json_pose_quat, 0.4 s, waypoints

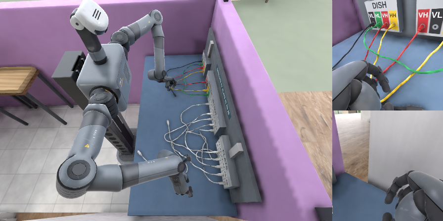R 443 -483 142, 40 11 -91, 9 -99 -8, 6, tips 17 31 108, 25 62 109, 6 44 75, -13 40 66. L 382 233 40, 29 -29 -91, -60 -80 7, 8, tips 18 -29 108, 26 -64 109, 6 -44 75, -13 -40 67. Base. Camera 364 -569 984, -3 53 -85, 100 -1 -4
{"right": {"position": [0.443, -0.483, 0.142], "rotation": [0.047, -0.976, -0.036, -0.207], "gripper": 0.006, "thumb": [0.017, 0.031, 0.108], "index": [0.025, 0.062, 0.109], "middle": [0.006, 0.044, 0.075], "ring": [-0.013, 0.040, 0.066]}, "left": {"position": [0.382, 0.233, 0.040], "rotation": [0.097, 0.930, -0.301, 0.185], "gripper": 0.008, "thumb": [0.018, -0.029, 0.108], "index": [0.026, -0.064, 0.109], "middle": [0.006, -0.044, 0.075], "ring": [-0.013, -0.040, 0.067]}, "base": [0.000, 0.000, 0.000]}

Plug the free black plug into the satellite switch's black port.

{"right": {"position": [0.444, -0.482, 0.142], "thumb": [0.017, 0.030, 0.108], "index": [0.025, 0.063, 0.109], "middle": [0.006, 0.044, 0.074]}, "left": {"position": [0.395, 0.214, 0.005], "rotation": [0.099, 0.928, -0.310, 0.185], "gripper": 0.009, "index": [0.025, -0.064, 0.108]}}
